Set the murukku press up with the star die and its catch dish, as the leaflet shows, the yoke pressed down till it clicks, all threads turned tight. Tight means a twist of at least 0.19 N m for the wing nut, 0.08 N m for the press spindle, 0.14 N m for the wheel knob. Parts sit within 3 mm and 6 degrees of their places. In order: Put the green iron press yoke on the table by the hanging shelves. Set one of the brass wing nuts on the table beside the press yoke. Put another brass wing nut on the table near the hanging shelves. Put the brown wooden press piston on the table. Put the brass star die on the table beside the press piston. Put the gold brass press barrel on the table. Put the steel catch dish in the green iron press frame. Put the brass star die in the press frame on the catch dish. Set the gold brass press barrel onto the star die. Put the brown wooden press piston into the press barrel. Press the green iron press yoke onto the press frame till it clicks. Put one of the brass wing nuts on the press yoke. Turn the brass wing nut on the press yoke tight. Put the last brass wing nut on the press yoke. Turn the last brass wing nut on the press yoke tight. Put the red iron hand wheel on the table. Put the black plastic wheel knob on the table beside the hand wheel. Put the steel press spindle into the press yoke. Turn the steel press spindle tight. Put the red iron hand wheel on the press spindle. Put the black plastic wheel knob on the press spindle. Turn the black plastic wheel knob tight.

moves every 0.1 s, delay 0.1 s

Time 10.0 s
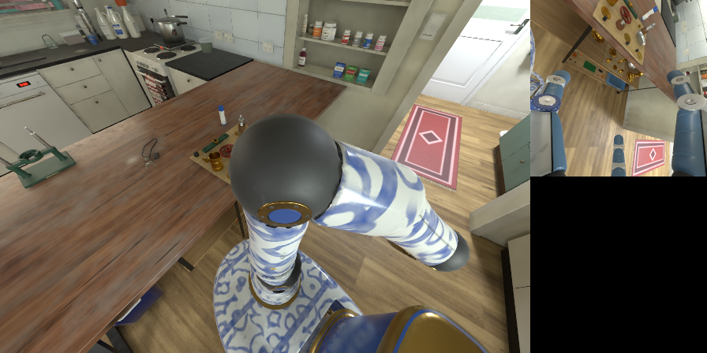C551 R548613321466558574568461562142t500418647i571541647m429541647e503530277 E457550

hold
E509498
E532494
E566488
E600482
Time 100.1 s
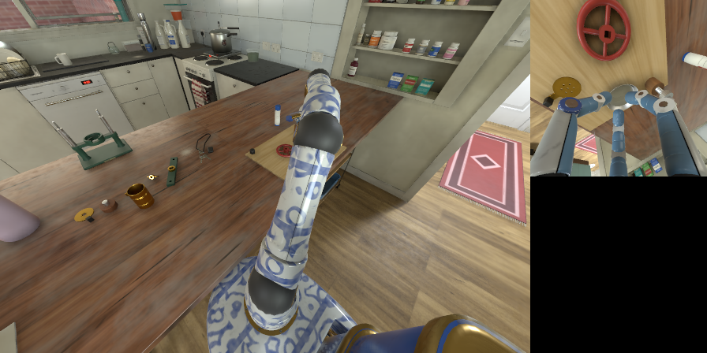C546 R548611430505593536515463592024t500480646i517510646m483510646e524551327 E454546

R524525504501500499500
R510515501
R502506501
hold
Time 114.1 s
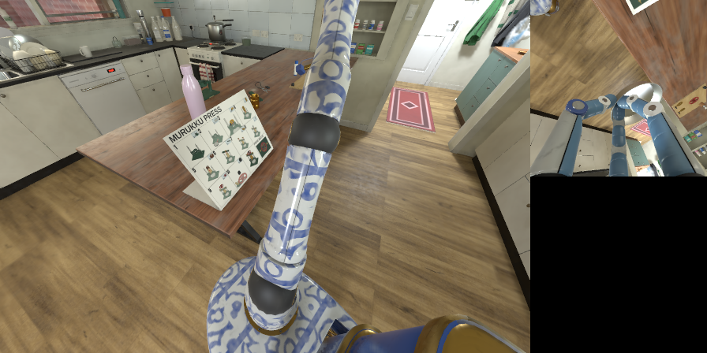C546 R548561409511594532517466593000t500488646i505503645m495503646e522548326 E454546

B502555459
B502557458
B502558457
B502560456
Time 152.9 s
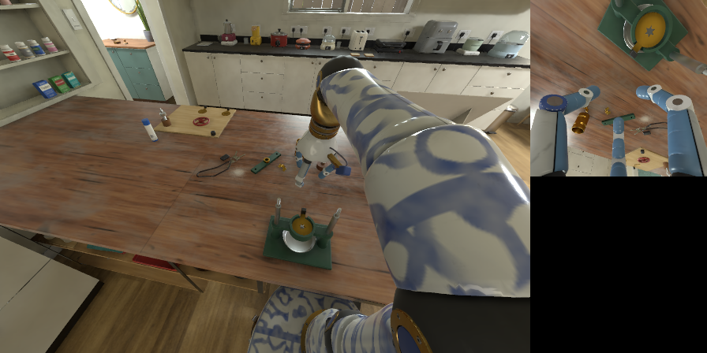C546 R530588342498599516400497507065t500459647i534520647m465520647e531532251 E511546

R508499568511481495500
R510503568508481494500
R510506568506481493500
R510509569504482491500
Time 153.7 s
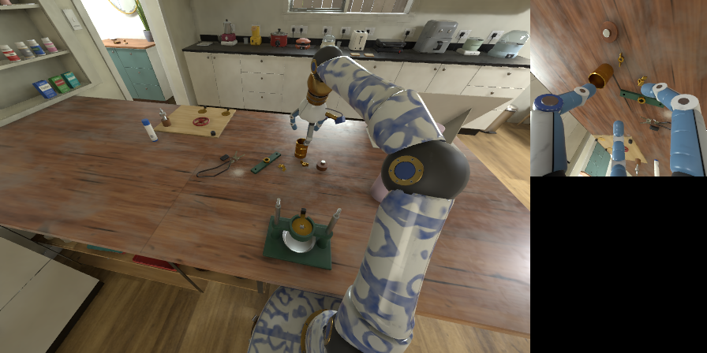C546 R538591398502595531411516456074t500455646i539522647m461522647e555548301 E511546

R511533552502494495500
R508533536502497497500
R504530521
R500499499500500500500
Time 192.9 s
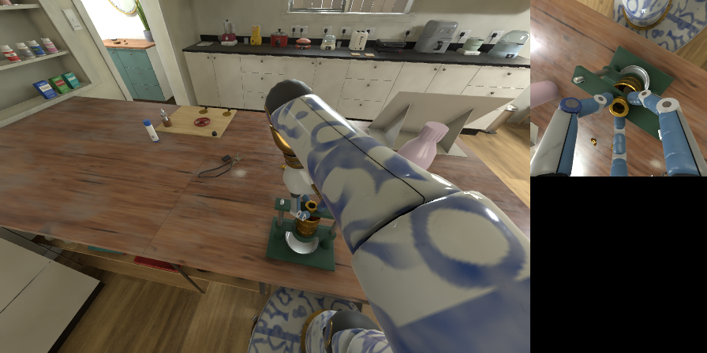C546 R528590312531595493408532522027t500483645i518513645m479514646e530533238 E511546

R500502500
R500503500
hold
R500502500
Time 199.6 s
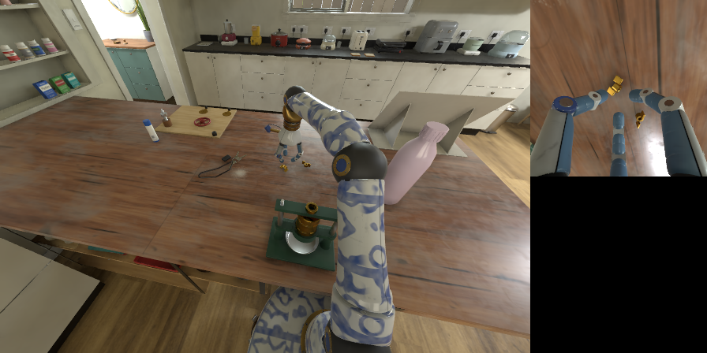C546 R523623397499600505580497560036t500474647i523513646m477513647e544560315 E511546

hold
hold
hold
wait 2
R501511500500498500500
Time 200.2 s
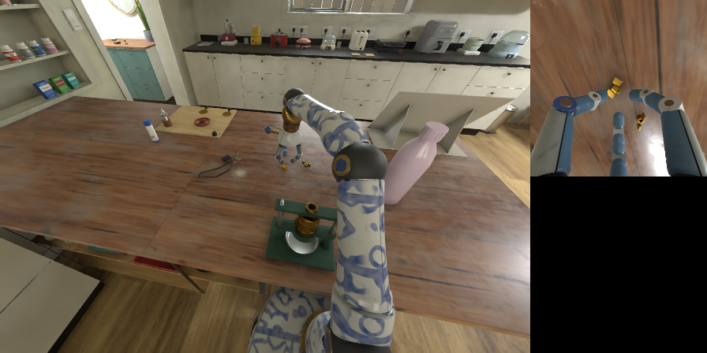C546 R522624397499600506580497559036t500474647i523513646m477513647e544560315 E511546

R501521501500497500500
R501523501
R501518500500499500500
R501515500
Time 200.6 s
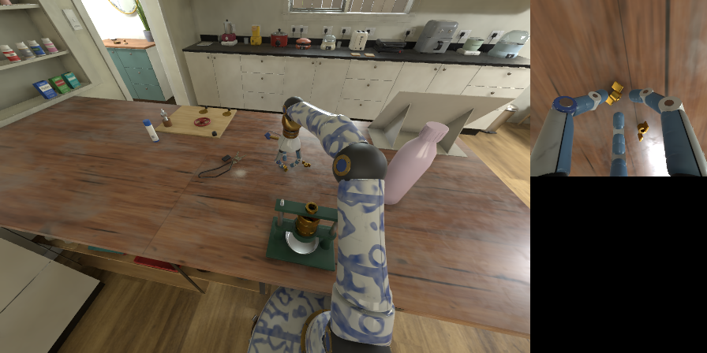C546 R523631398499600506579497562036t500474647i523513646m477513647e545561316 E511546

R500514500t500503500i498499500m502498500
R500509500t500506500i496498500m504497500
Rm504497500
Rt500505500i496498500m504498500
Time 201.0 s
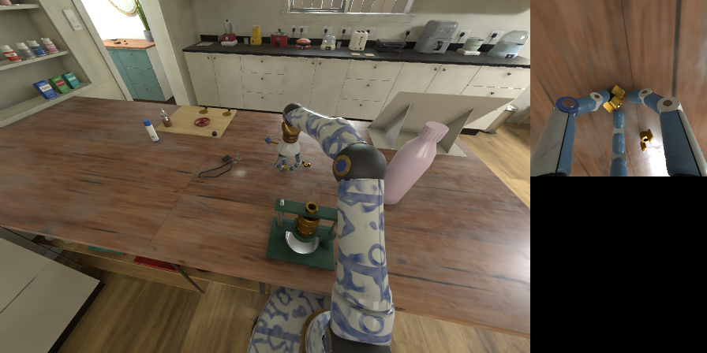C546 R523636398499600506579497562030t500478647i520512646m480512646e545561317 E511546

Rt500505500i496498500m504498500
Rt500505500i496498500m504498500
Rt500505500i496498500m504498500
Rt500505500i496498500m504498500
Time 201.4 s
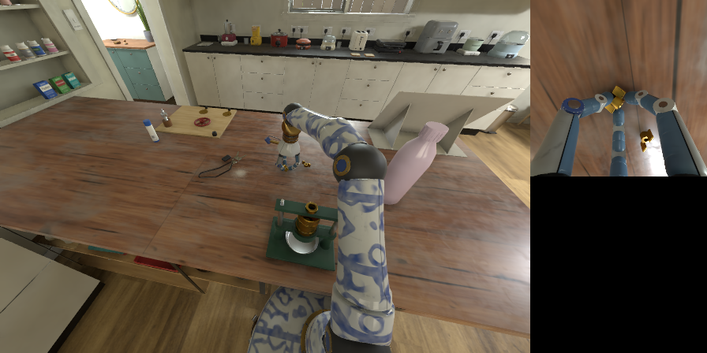C546 R523636398499600506579497562020t500483647i516509646m484509646e545561317 E511546

Rt500506500i496498500m504498500
Rt500500499i501500500m504497500
Rt500504498i496497498m504497498
Rt500508496i491494495m508494495
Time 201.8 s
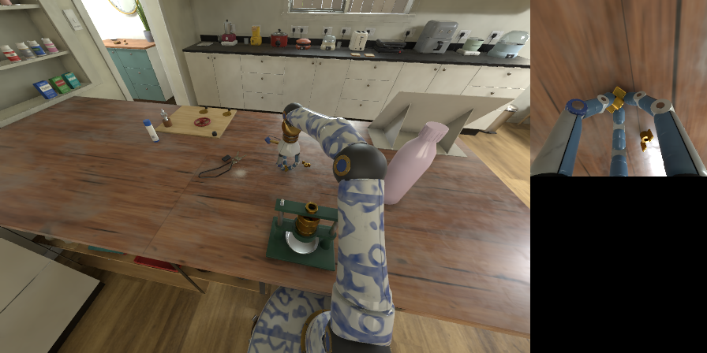C546 R523635398499600506579497562017t500485647i515509647m486508647e545561317 E511546

Rt500513494i486491492m512493492
Rm512493492
R500500501m512493493
R500494500t500508496m512494494
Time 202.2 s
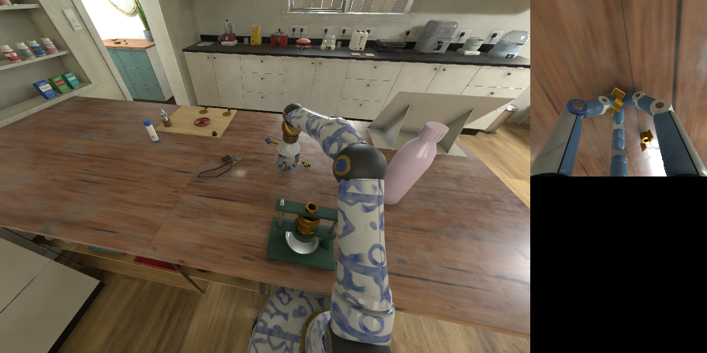C546 R523636398499600506579497562011t500488646i513507646m488507645e545561317 E511546

R500488500t500507497i489494494m510495495
R500483500t500505498i491496496m508496497
R500482500
R500482500m508496496
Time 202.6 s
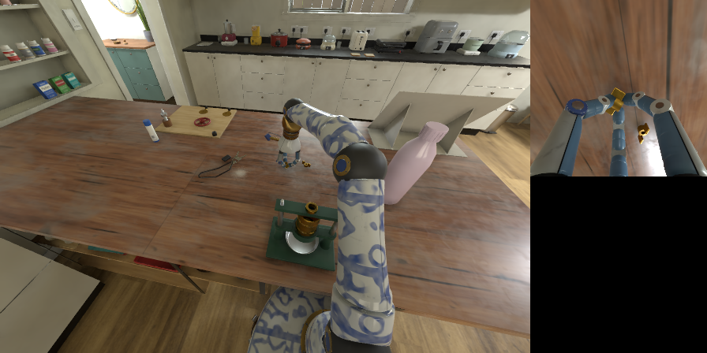C546 R523631398499600506579497562012t500488646i513508646m488507646e545561316 E511546

R500484499
R500490499
R500496500
hold
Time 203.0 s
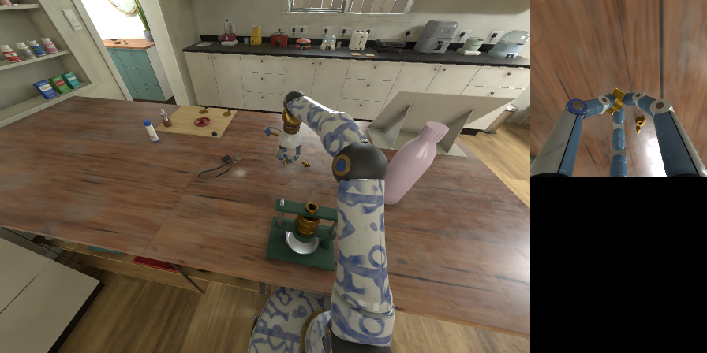C546 R523625398499600506579497562012t500488646i513508646m488507646e544560315 E511546

hold
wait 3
R500487494501503503500
R498476486503506506500
R495475472505511509500t500506497i490494495m509496495e515467463
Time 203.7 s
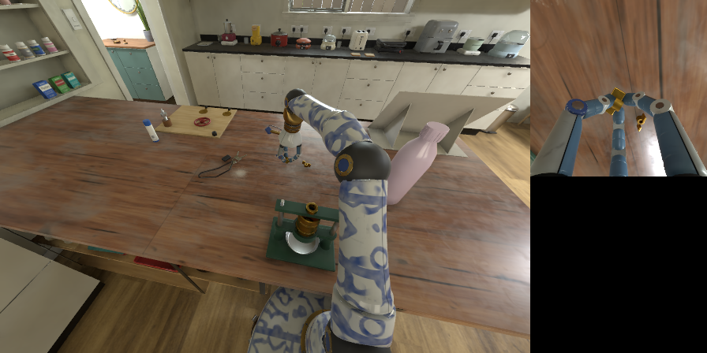C546 R522621395496600508581499558012t500488646i513508646m488507646e546556311 E511546

R492485458504515512500
R490498445498520516500t500507497i489494494m511496495
R488511440490522519500t500508496i487493493m512495494
R490522445484519522500i487493492m512494493
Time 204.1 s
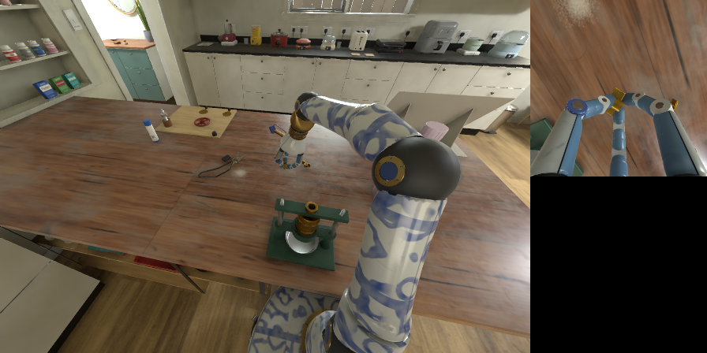C546 R518619375478597511592517535011t500488646i513508646m488507646e551541291 E511546

R493527455482514522500t500508496
R497528471486508517500i486493492
R498526483492504509500m512495494
R499516493496501504500t500506497i489494494m510496495
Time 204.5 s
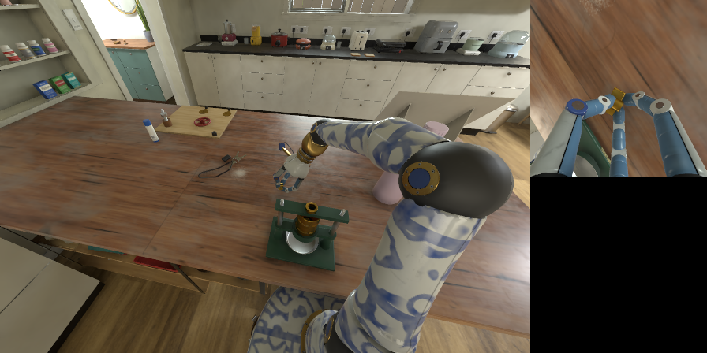C546 R515629361458591499589542517011t500488646i513508646m488507645e555540288 E511546

R500506497t500505498i490495495m509497496
Ri491495495m508497496
hold
hold
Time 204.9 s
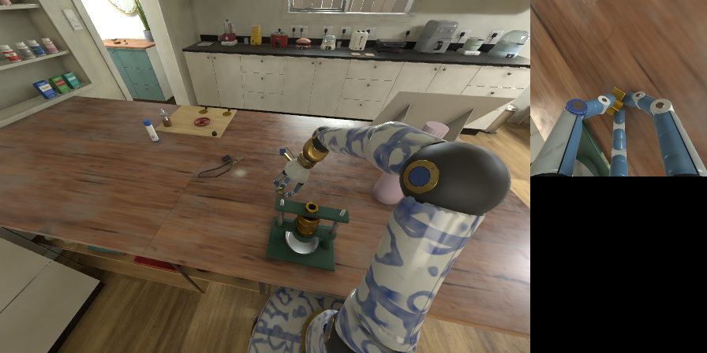C546 R515632360456590497588544515012t500488646i513508646m488508646e556541289 E511546

R500500500
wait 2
R499504500501502499500
R499508500501503499500
R499509499
R500506500
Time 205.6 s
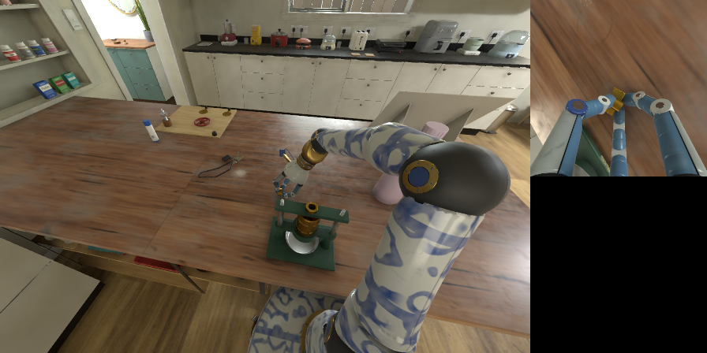C546 R515634360456590498589543514012t500488646i513508646m488508646e556541289 E511546

Ri490496495
hold
hold
Rt500502499i495498498m504498498
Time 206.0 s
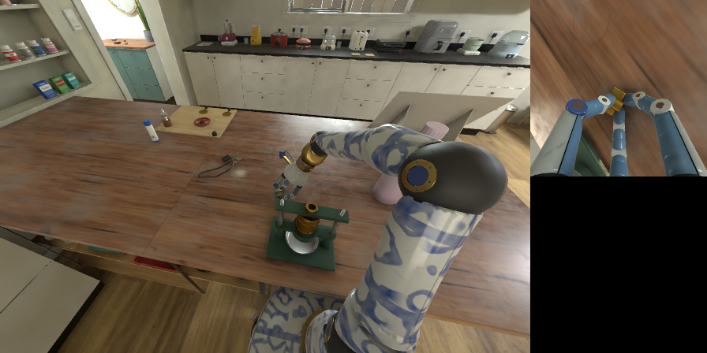C546 R515635360456590499589543513012t500488646i513508646m488507645e556541289 E511546

Rt500499500i500499500m501500500
R500499500i501500500m499501500
Rt500499500i501501500m499501500
R500499500t500498500i502501500m498501500
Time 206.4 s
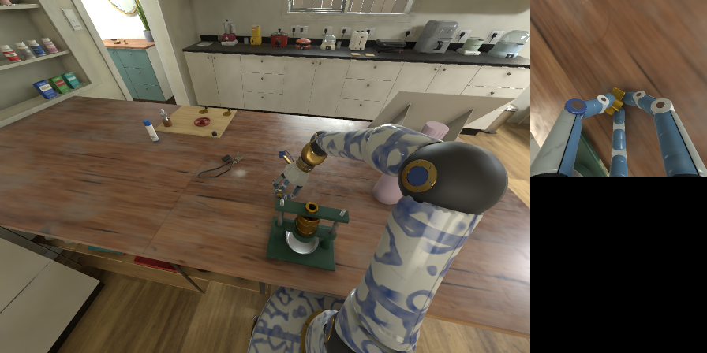C546 R515635360457590499589543513014t500486646i515508646m487508646e556541289 E511546

R500497500t500497500i502502500m498502500
R500490500t500491500i505503500m493504500
R500483499t500490500m495503501
R500477499t500491500m496502501
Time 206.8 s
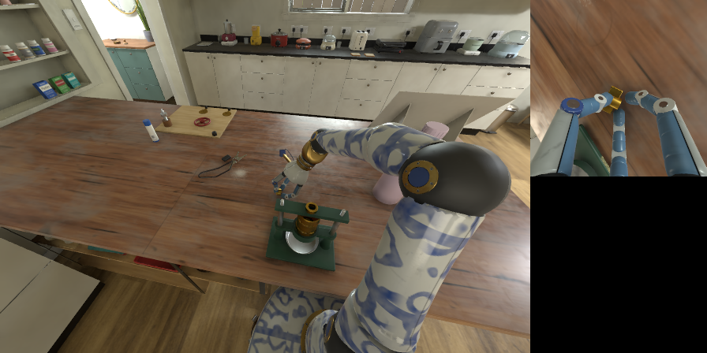C546 R515632360457590499589543513024t500480646i518510646m483510646e556541289 E511546

R500475500t500494500
R500483500m499500500
Rt500499500
R500499500t500501500
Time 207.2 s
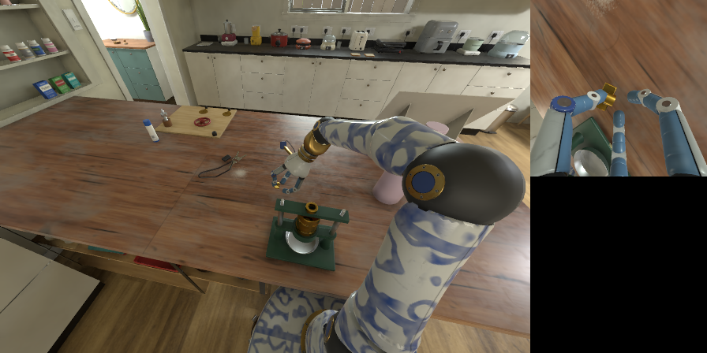C546 R515624360457590499589543513033t500473646i520512646m481512646e554539285 E511546

hold
R500499500t500502500
Rt500502501
Rt500503501
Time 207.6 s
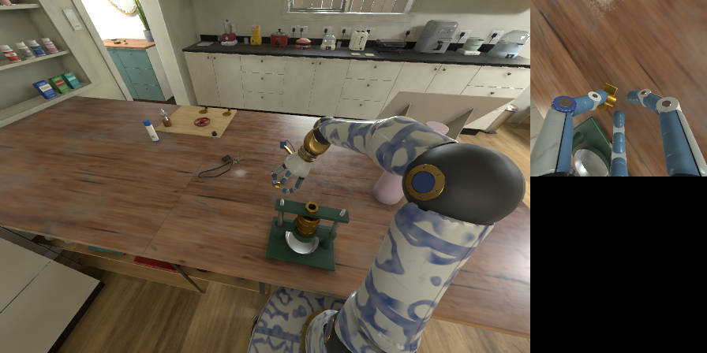C546 R515624360457590499589543513032t500474646i520512646m481511646e554539285 E511546

hold
Rt500502500
hold
hold
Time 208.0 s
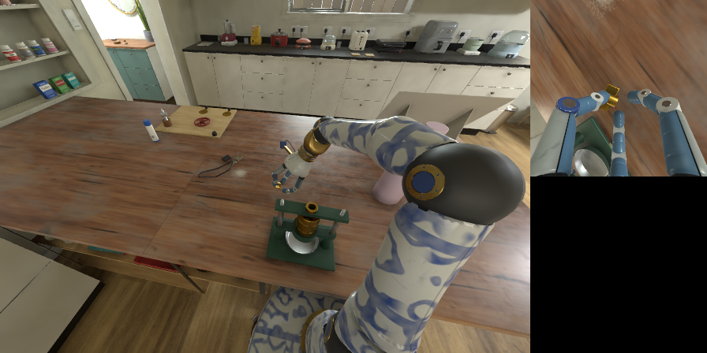C546 R515624360457590499589543513030t500477647i520512646m481511646e554539285 E511546

R501491498501502499500i501500500m499500500
R502481496503503499500t500493499i506503500m494503500
R503476494504504498500t500486499i510506500m489506500
R504475493504505497500t500479499i514508500m486508500
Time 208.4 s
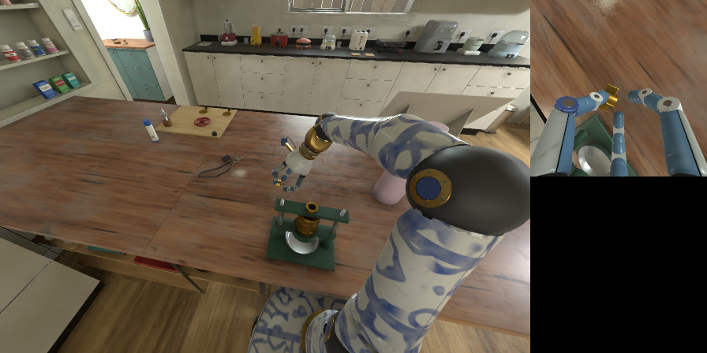C546 R515619359458591503590542512036t500474647i523513646m478513646e553537282 E511546

R506472490506507494500t500475498i516509500m484509500
R508469486508508490500t500473497i516509500m484509500
R509469483508508488500t500473497i516509500m484510500
R510469482506508488500t500474496i516509500m484510500
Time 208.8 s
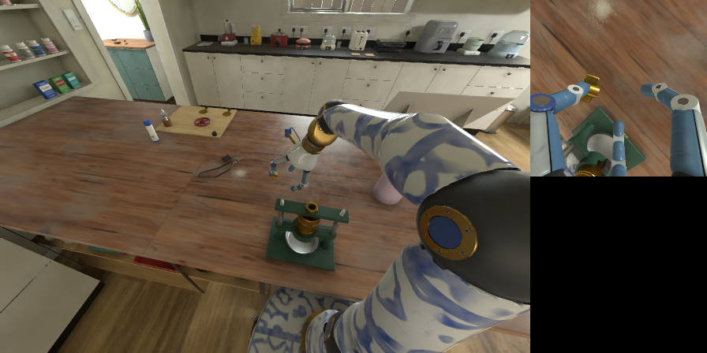C546 R519607355468594516595531506084t500443644i540523647m460523647e545533268 E511546

R510470481505509488500t500481497i512507500m488507500
R511470480504510488500t500490499
R512471478502510491500t500499501e477502470
R513472478500509495500t500505503
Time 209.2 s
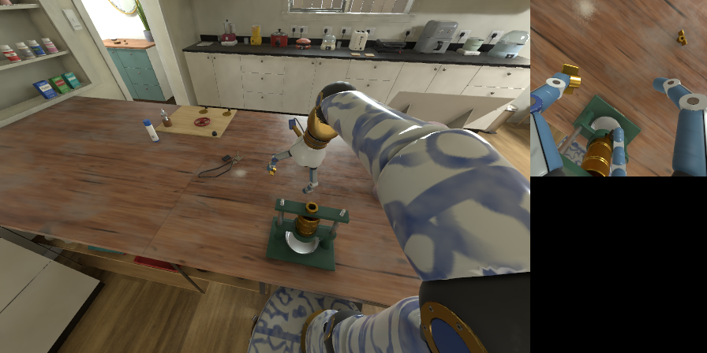C546 R524595347487596526599515494120t500420642i554531647m446531647e535531251 E511546

R514474478498509498500t500508503
R515474477498509500500t500509503
R516477475498508501500t500509503
R517479473498508502500t500508502
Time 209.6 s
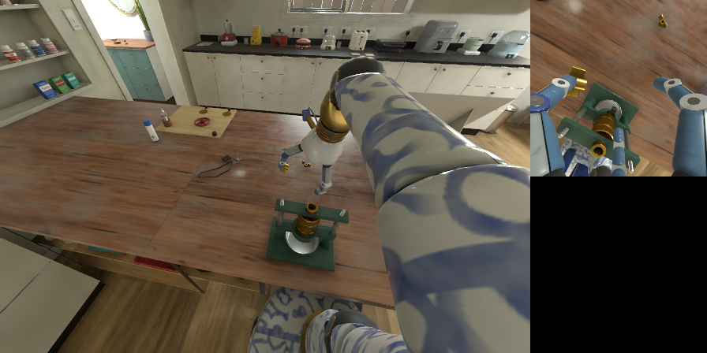C546 R530584337493596527597513481115t500430645i555531647m446532647e527533241 E511546

R518482473498508504500t500507501
R519484473498507506500
R521490473499506513500t500503500
R522495474501505520500
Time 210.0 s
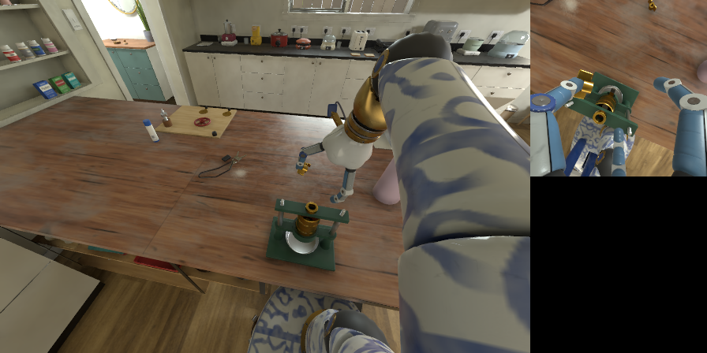C546 R537576325488596526594519471110t500438647i555531647m446532647e523535233 E511546

R522499475503504523500
R521502476503503524500
R519507479503502525500t500499500
R517511482504501525500
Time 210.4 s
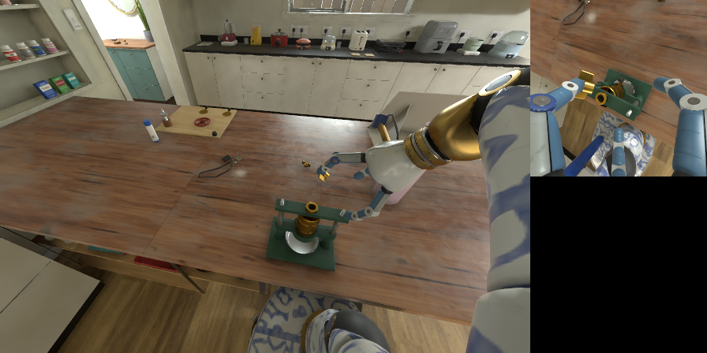C546 R544576315459585532580550467109t500439647i555531647m445532647e523536229 E511546

R516514484504500525500
R515517485504500524500t500499500
R514520487503501522500
R511521488503501520500t500498499
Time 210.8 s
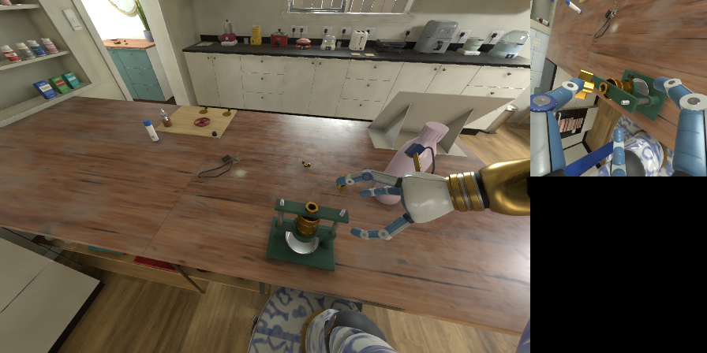C546 R550583307430561539553580472109t500438647i555531647m445532647e530534234 E511546

R509521491503500515500
R506520494501500510500
R504518496500500506500
R503516497500500503500
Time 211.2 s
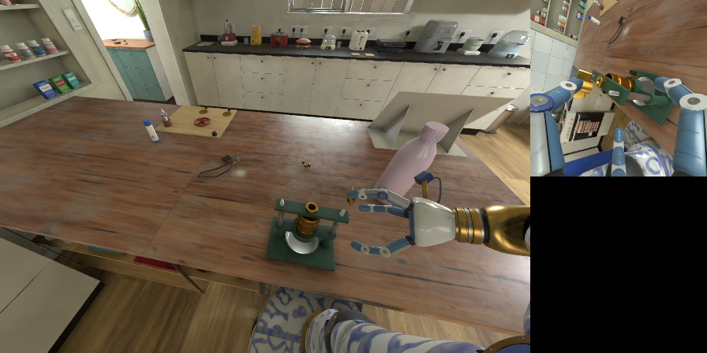C546 R552590305421547541539588474110t500437646i555531647m445532647e536532239 E511546

R502510499500500501500
R501504500
hold
Rt500500501
hold
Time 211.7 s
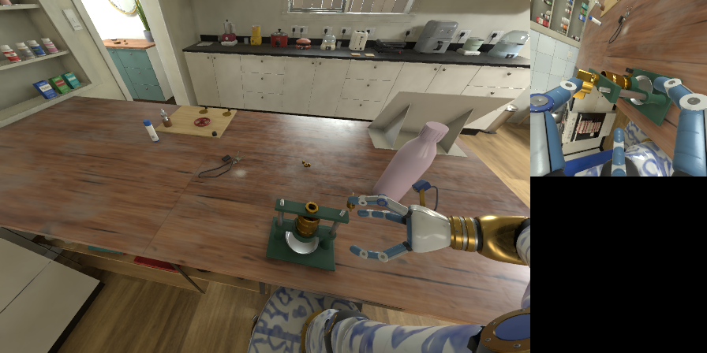C546 R553594304421545541537589474110t500437646i555531647m445532647e538532242 E511546

hold
hold
R498503500501500504500
R495507500503500508500
